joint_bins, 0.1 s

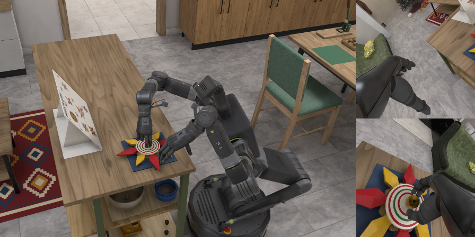R joints 122 33 -77 100 109 -70 -13, 518 -14 850, 0 -1 -100, 13 99 -1, 38, tips 15 20 124, 24 73 125, 6 73 125, -10 40 66, -21 39 60. L joints 164 60 -82 95 100 -110 37, 460 327 1082, 0 0 -100, -100 0 0, 96, tips 15 12 123, 21 -106 124, 4 -106 125, -13 -107 122, -28 -104 102. Torso joints 64. Base. Camera 719 1315 2103, -20 -75 -63, -98 21 5

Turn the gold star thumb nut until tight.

124 117 134 110 140 106 89 79 128 128 128 128 128 128 128 128 128 128 128 128 128 128 128 128 128 128 128 128 128 128 255 128 128 128 128 128 128 128 128 128 128 128 128 128 128 128 128 128 128 128
